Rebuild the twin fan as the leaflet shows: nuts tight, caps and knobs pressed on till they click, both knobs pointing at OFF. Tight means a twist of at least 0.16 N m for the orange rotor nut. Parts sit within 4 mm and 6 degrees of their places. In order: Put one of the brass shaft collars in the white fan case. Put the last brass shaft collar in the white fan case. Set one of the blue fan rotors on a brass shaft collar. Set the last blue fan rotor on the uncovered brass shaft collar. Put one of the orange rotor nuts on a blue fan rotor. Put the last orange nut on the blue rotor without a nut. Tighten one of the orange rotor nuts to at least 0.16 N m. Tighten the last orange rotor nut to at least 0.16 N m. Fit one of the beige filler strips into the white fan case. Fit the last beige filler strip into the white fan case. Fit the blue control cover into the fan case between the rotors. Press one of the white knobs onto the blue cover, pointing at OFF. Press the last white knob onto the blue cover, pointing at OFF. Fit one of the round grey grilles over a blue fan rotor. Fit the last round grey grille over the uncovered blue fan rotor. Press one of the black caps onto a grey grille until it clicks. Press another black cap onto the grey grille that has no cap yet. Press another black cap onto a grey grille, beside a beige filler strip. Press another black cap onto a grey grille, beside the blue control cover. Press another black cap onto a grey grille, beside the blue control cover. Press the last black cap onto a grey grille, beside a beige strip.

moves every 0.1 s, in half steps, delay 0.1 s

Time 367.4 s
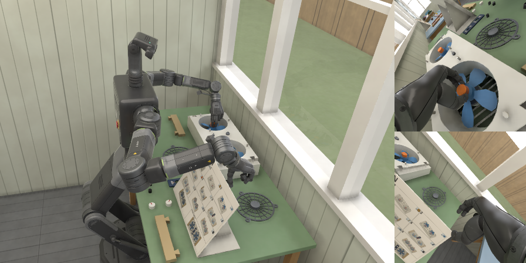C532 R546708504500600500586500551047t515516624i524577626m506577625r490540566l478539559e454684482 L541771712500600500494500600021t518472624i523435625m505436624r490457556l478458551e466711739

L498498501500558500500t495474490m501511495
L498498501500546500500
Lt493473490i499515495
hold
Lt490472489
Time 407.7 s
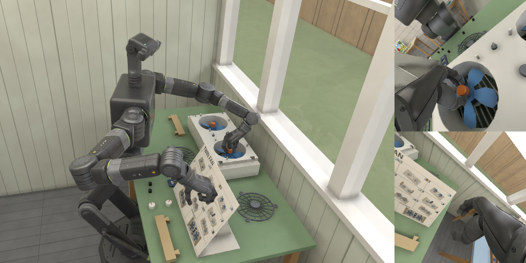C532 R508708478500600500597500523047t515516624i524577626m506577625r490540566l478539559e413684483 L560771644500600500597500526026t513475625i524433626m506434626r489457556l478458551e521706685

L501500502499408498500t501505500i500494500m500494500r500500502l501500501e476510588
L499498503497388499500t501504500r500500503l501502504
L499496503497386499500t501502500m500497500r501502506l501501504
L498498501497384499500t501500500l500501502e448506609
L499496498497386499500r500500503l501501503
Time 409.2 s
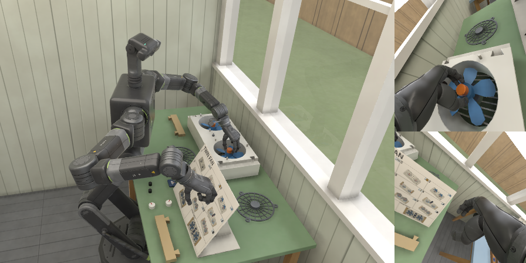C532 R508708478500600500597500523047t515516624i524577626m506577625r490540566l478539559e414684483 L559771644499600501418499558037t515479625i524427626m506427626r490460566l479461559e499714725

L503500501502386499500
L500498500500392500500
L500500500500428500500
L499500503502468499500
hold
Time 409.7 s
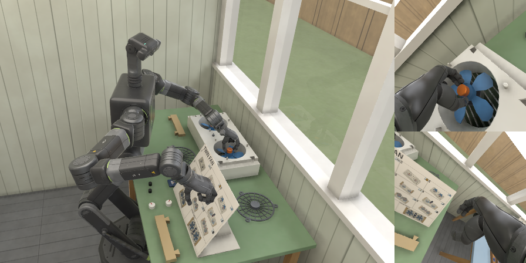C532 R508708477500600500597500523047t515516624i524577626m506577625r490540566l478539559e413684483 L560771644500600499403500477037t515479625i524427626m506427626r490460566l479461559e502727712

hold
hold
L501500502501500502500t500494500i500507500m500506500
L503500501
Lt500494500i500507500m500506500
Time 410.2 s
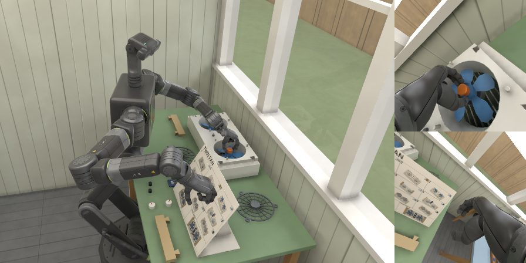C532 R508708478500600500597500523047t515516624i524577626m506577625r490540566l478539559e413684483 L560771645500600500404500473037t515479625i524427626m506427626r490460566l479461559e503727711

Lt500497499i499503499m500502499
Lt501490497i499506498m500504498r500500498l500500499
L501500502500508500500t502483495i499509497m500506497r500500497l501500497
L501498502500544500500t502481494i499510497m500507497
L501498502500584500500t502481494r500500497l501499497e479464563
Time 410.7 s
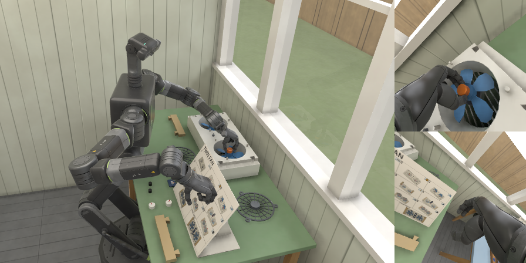C532 R508708478500600500597500523047t515516624i524577626m506577625r490540566l478539559e413684483 L560771645499600500403500475023t514473624i524434625m506435624r490460564l479461558e503727711

L501498502498608501500i498510497r500500497
L499498503498612501500l500500498
L498498501498606501500t502483495i498511497r500500497l500500498e494438544
L498498501498598501500e515418526
L498498501498588501500r500499497l500499498e526414511
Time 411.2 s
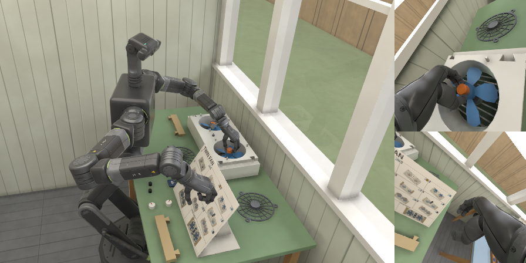C532 R508708478500600500597500523047t515516624i524577626m506577625r490540566l478539559e413684483 L560771645500600501416499554022t514472624i524433625m506435624r491460560l479460554e498716725

L499498503498582501500
L499498503498578501500
L499498503500580500500t502484496r499499498l500499499
L499498503500586500500
L499498503500594500500
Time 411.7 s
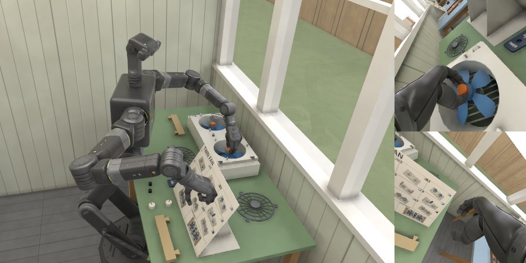C532 R508708478500600500597500523047t515516624i524577626m506577625r490540566l478539559e413684483 L560771645500600501471499596022t514472624i524433625m506435624r490459557l479459552e504706723

L497498503501604502500t502485496i499511497r500499499l500500499e547512426
L497498503501612502500t502486496m500506498
L497498503500616500500t503487496i499510497e556492396
L497498503500616500500
L498498505502616499500t503490498i499508498m500504499
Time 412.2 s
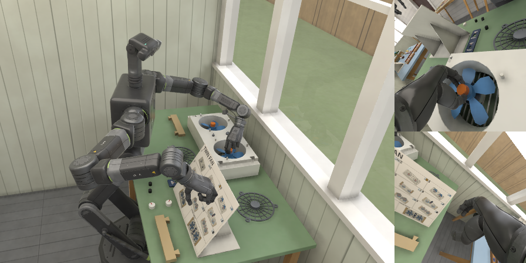C532 R508708478500600500597500523047t515516624i524577626m506577625r490540566l478539559e413684483 L560771644500600500547500588022t514472624i524433626m506435624r490457556l478458551e515709705

L498498505502608499500t503489497
L498498505501570502500m500505499
hold
L499498507502506499500t503486496i499509497m500505498
hold
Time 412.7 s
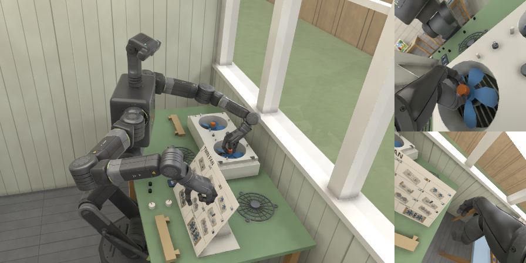C532 R508708477500600500597500523047t515516624i524577626m506577625r490540566l478539559e413684483 L560771644500600499596500526023t514473624i524434625m506435625r490457556l478458551e521707685

hold
Lt503485496
L499498507500498500500t502493498i499504499m500503499
Lt501500500i499500500m500500501
Lt500501500i500499500m500499500
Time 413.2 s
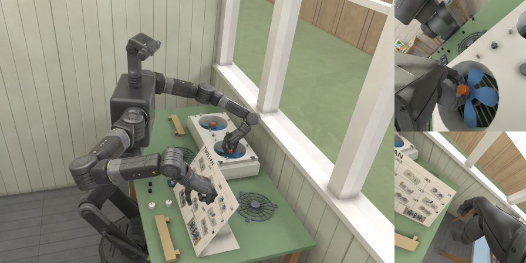C532 R508708478500600500597500523047t515516624i524577626m506577625r490540566l478539559e413684483 L560771644500600500597500526023t513473624i524434625m506435624r490457556l478458551e521707685

Lt500501500i500499500m500498500
L500498504500476500500t501502500i501498500m500498499e498496520
L499500503500434500500t501502500i500497500m500498500
L499500503500400500500t501504500i500496500m500496500r500500503l500501503
L499500503499384498500m500495500r500501503e461514614
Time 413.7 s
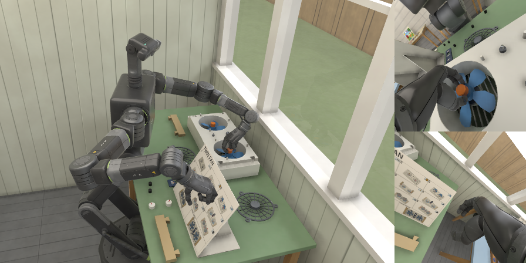C532 R508708478500600500597500523047t515516624i524577626m506577625r490540566l478539559e413684483 L560771645500600501586499551030t514476624i524430625m506431625r490457556l478459551e520707689

L500496500499382498500t501503500i500498500m500497500r500502507l501502506
L497496499497382499500r500501504l501501504
L497496499497388499500r500500504l500500503e448494593
L500496500497394499500r500500502l500500502
L500496500497402499500r500500502
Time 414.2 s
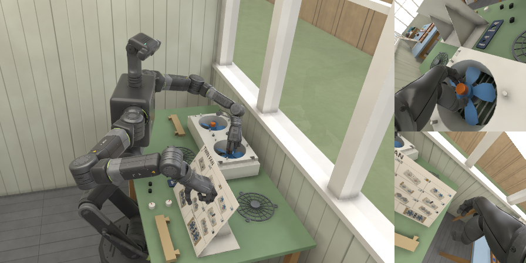C532 R508708478500600500597500523047t515516624i524577626m506577625r490540566l478539559e413684483 L560771645500600502508498600037t515479624i524428625m506427625r490459563l478460557e509709715

L500498500497410499500r500500502
L497498499497420499500l501500501
L497496499497424499500r500501501e479506522
L497498499497420499500r500501501e476542510
L500500500499416498500e474574496
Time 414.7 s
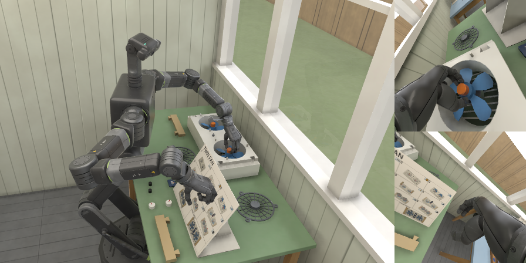C532 R508708478500600500597500523047t515516624i524577626m506577625r490540566l478539559e413684483 L560771645499600501439498579037t515479624i524428625m506427625r490460566l479461559e502705726

L503498501499410498500e483580479
L503498503499398498500
L503498501500390500500
L503498501500386500500
L500500500502404499500
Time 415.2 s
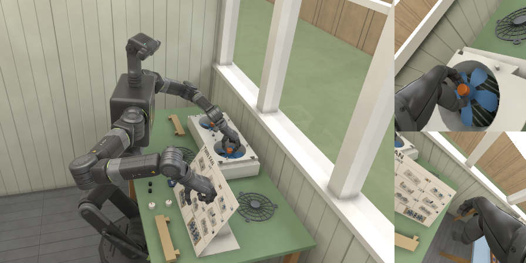C532 R508708478500600500597500523047t515516624i524577626m506577625r490540566l478539559e413684483 L560771645499600500400499508037t515479624i524428625m506427625r490460566l479461559e499722720

L501500502502444499500
hold
L500500504
hold
hold
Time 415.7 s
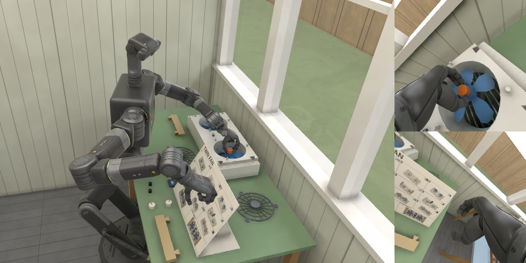C532 R508708478500600500597500523047t515516624i524577626m506577625r490540566l478539559e413684483 L560771645500600500404500473037t515479624i524428625m506427625r490460566l479461559e503727711

hold
hold
L503500501
hold
L501500502
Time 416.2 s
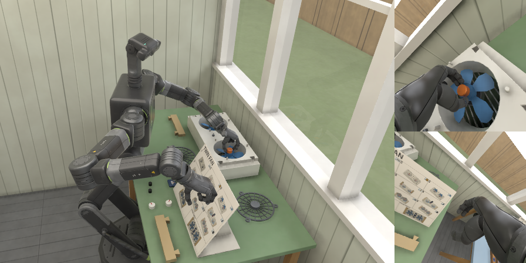C532 R508708478500600500597500523047t515516624i524577626m506577625r490540566l478539559e413684483 L560771645500600500404500474037t515479624i524428625m506427625r490460566l479461559e503727711

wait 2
Lt500496500i500505500m500504500
hold
Lt500496500i500505500m500504500
Lt500497500i500504500m500504500
Lt500501500m500504500
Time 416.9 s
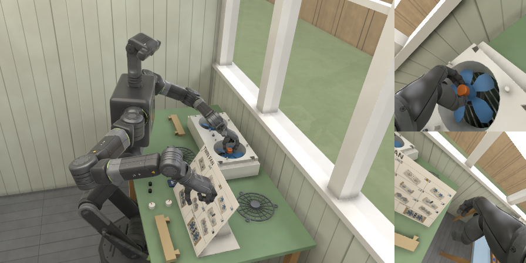C532 R508708478500600500597500523047t515516624i524577626m506577625r490540566l478539559e413684483 L560771645500600500403500474029t515476624i524432625m506431625r490460566l479461559e503727711

L501498502500506500500t501500500i499500500m500499500
L501500502500540500500t501488497i499506498m500503498r500500499l500500499
L501500502500578500500t502475493i498512496m500509496r500500497l500500497e481466558
L500500504500600500500t503469489i498516495m500513495
L500498504498604501500i498516495r500500497l501500497
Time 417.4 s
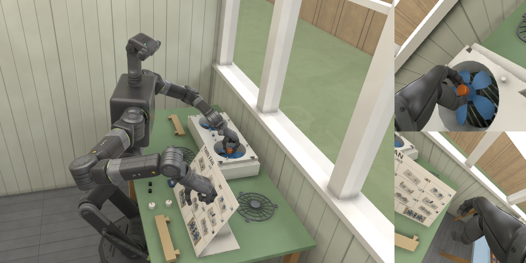C532 R508708478500600500597500523047t515516624i524577626m506577625r490540566l478539559e413684483 L560771644499600501400499499023t515473624i524435625m506435624r490460565l479461558e501725716

L501498502498598501500i498517495m499512496r500500497
L501498502498594501500t502474491i497517495m499511496r500500497l501499498e501450528
L501498502498588501500t502477492i497515495m499510496r500500497l500500498
L500498504498584501500t502481494i498512496m500508497r500500497l500500498
L499498503497578499500t501485496i499510497m500505498l500500498
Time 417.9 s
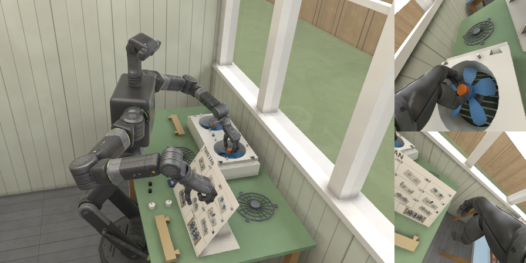C532 R508708478500600500597500523047t515516624i524577626m506577625r490540566l478539559e413684483 L560771644500600501431499573022t515472624i523434625m506436624r490460560l479460554e499713725

L501498502497552499500t500487497i499509498r500499498l500499498
Lt500488497m500504499
Lt500493498i499507498m500502499l500499499
Lr499499499l500499499
Li499508498
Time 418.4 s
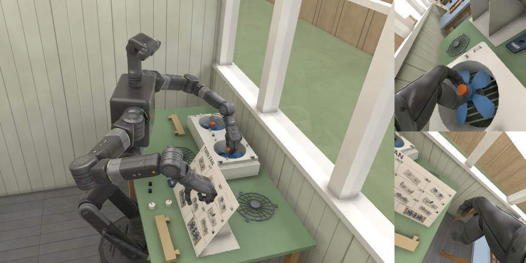C532 R508708478500600500597500523047t515516624i524577626m506577625r490540566l478539559e414684483 L560771644500600500462500592024t515473624i524434625m506435624r490459557l479459551e501712724

Lt500485496i499511497m500506498r499498500
L501498502t501479494i498514496m500509497r500498500
L500498500t501478493
Li498515496m500509497r500499499
L500498500500520500500t502478493
L501498502501552502500
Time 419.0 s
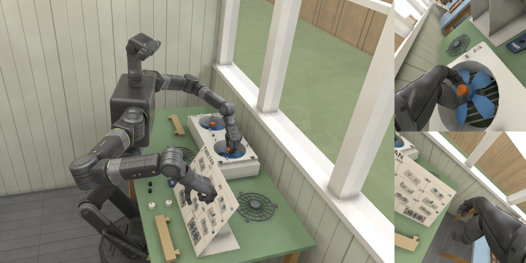C532 R508708478500600500597500523047t515516624i524577626m506577625r490540566l478539559e414684483 L560771644500600500461500592022t515473624i524435625m506436624r490457556l478458551e501712724

L501500502501576502500
L500498500500574500500
L501498502499564498500e530498457
L499498503500558500500
L499498503500556500500t501474491i497516494m500509496
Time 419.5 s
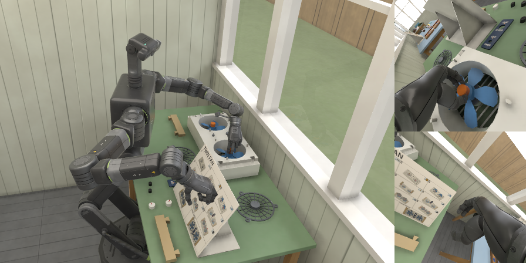C532 R508708478500600500597500523047t515516624i524577626m506577625r490540566l478539559e414684483 L560771644500600500512500599022t516473624i524435626m506437624r490457556l478458551e507714715

L497498503500556500500t500472490i497518494m500510496
L497498503502556499500t499470489
L497498503502558499500t498471489
L497498503502554499500i498519493
L495498504500534500500t495473490
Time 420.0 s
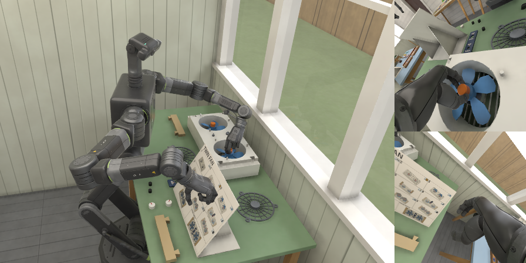C532 R508708478500600500597500523047t515516624i524577626m506577625r490540566l478539559e413684483 L560771644501600500556500583021t520472624i524434626m505438624r490457556l478458551e514713703

hold
L496498506t492475491i497517494m501507497
L496498506503502501500
Lt491476492i496516495
Lt491477492
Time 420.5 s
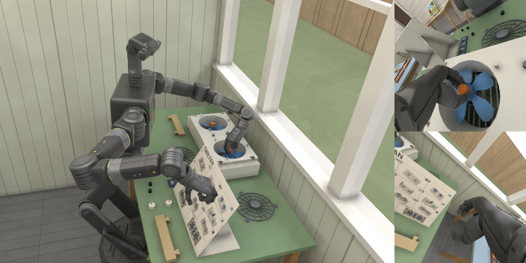C532 R508708478500600500597500523047t515516624i524577626m506577625r490540566l478539559e413684483 L560771644500600499568500574021t521472624i525434626m505438624r490457556l478458551e516713699

Lt490477492i497516495m501507497
L498498505502510499500
L497500503502522499500t490478492
L497500503502524499500
L497498503502516499500t488478492
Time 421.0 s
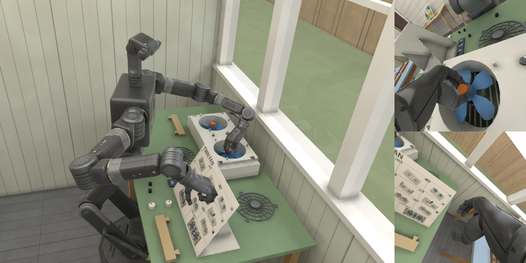C532 R508708478500600500597500523047t515516624i524577626m506577625r490540566l478539559e413684483 L560771644500600499574500568021t521472624i524434626m504438624r490457556l478458551e516712697

hold
Lt486477491
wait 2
Lt491484495i498512497m501505498
L496500506t497495499i500504499m501501499
Lt500501500i500499500m500499500
Lt500501500i500499500m500498500
Lt499502500i500499500m500498500
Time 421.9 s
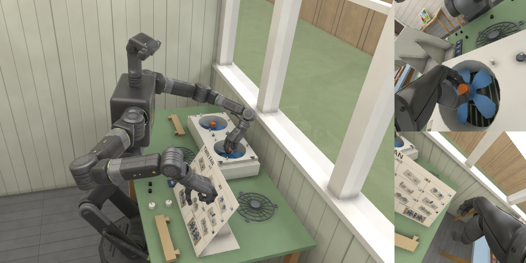C532 R508708478500600500597500523047t515516624i524577626m506577625r490540566l478539559e413684483 L561771644501600500576500565022t521473624i524432626m504438624r490457556l478458551e517712696

Lt499502500i500498500m500497500
Lt498506500i500494499m500493500r500501502l500501501
Lt496507500i499493499m501489500r500502503l500501503
Lt496506500m502491500r500503504l500502506
Lt496503500i500498500m502496501r500501506l501501505
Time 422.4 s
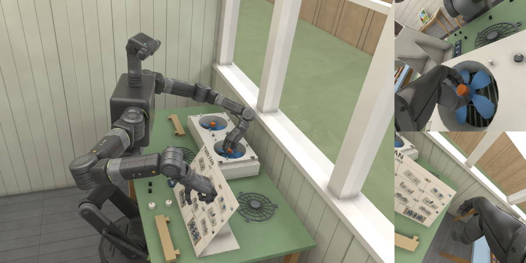C532 R508708478500600500597500523047t515516624i524577626m506577625r490540566l478539559e413684483 L560771644501600500577499564037t519479624i524426625m504428625r490458558l478459552e517712696

L500494500r500500504l500500502
L500486500r500500503l500500502e503488503
L497474503r500500502e504482509
L492460506r500500502
L482450508r500500502l501500502
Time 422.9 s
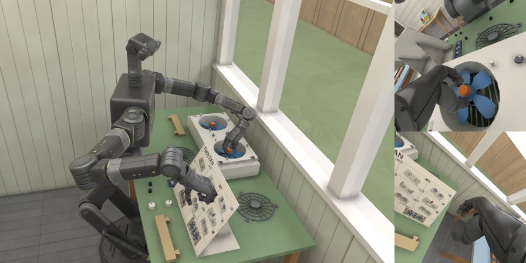C532 R508708478500600500597500523047t515516624i524577626m506577625r490540566l478539559e413684483 L560769644501600500577499564043t516482624i524424625m506424626r490460564l478461557e517710697

L467444514
L455448517
L446456521
L446470521
L453484517
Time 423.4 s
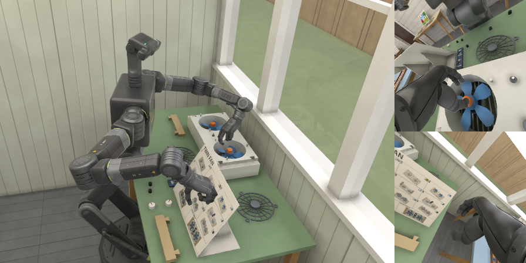C532 R508708478500600500597500523047t515516624i524577626m506577625r490540566l478539559e413684483 L552757647501600500577499564043t515482624i524424625m506424626r490460566l479461559e514706708

L466492512
hold
L495498504e500492504
hold
L501498502
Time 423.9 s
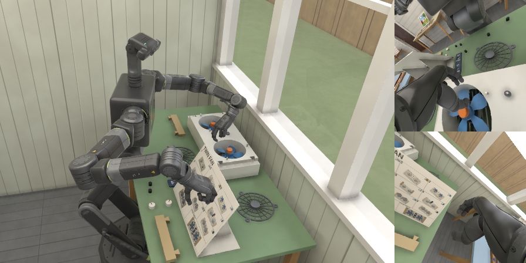C532 R508708478500600500597500523047t515516624i524577626m506577625r490540566l478539559e413684483 L544755649501600500577499564043t515482624i524424625m506424626r490460566l479461559e510706714

hold
B497506498
B492518494
B485532489
B480544486
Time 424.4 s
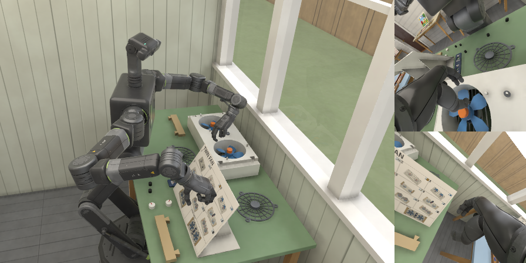C532 R507709479500600501597500523047t515516624i524577626m506577625r490540566l478539559e411684486 L544755650500600501577499564043t515482624i524424625m506424626r490460566l479461559e510705717

B476552483
B475555482
B475554482
B478549484
B482541487
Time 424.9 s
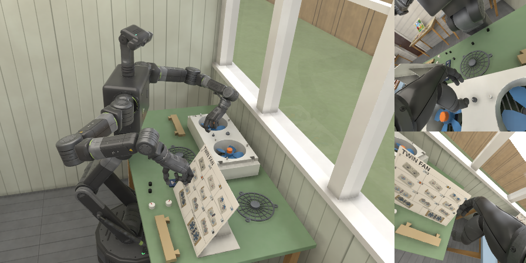C532 R486707504500600499599500517047t515516624i524577626m506577625r490540566l478539559e393684514 L534755673501600500581499559043t515482624i524424625m506424626r490460566l479461559e504706739

B487528491
B493515495
hold
hold
hold
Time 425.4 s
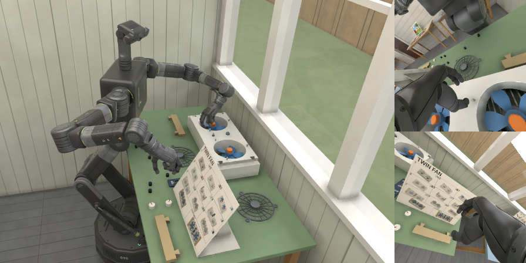C532 R477707516501600499599500514047t515516624i524577626m506577625r490540566l478539559e384684529 L530755683501600500582499557043t515482624i524424625m506424626r490460566l479461559e503705750

hold
hold
R498498510500506500500t500499500i500501499m500501500 L492500516500502500500t500501500i500499500m500499500
R499508503500514500500t500496500i500505499m500505500 L483500522500504500500t500506500i500494500m500493500
R499520498500526500500i500505500 L470500537500506500500
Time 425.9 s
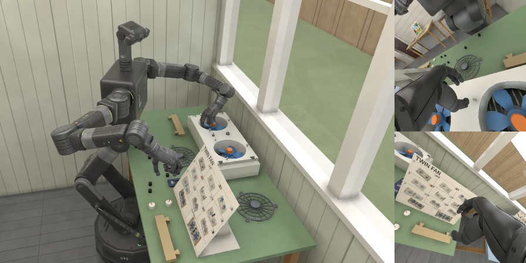C532 R478708515500600500599500513047t515516624i524577626m506578625r490540566l478539559e384684529 L530755682501600500583499556043t515482624i524424625m506424626r490460566l479461559e502705750

R501528497500538500500 L455502553500510500500
R499538498500550500500 L440504575498514501500i500498500
R500544500500558500500 L429504590498516501500t500501500
R497546499497564499500e487486510 L424504599498516501500
R499548498497566499500e495490504 L421504600501516502500
